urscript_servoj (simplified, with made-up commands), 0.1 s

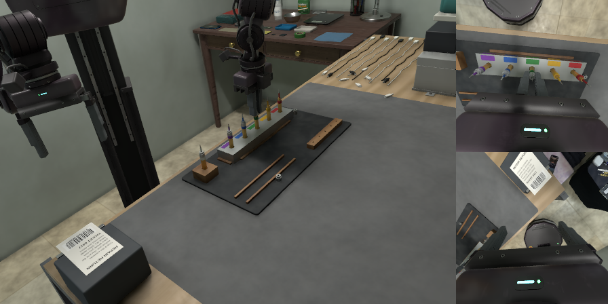R joints 10 -4 -24 113 2 -113 32, 460 -53 220, 16 7 -99, -16 -98 -10, 110. L joints 31 90 -66 117 -60 -14 144, 287 390 93, -4 -2 -100, -51 86 0, 11. Torso joints 837. Base. Camera 1133 91 539, -82 20 -54, 31 94 -13
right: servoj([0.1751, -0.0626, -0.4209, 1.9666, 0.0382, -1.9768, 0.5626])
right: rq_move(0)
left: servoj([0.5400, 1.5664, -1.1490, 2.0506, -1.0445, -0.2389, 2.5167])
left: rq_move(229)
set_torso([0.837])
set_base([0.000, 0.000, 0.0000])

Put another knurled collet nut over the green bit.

right: servoj([0.1767, -0.0634, -0.4206, 1.9638, 0.0382, -1.9762, 0.5624])
left: servoj([0.5242, 1.5792, -1.1617, 2.0714, -0.9959, -0.2795, 2.5144])
left: rq_move(255)
set_base([0.000, 0.000, 0.0004])
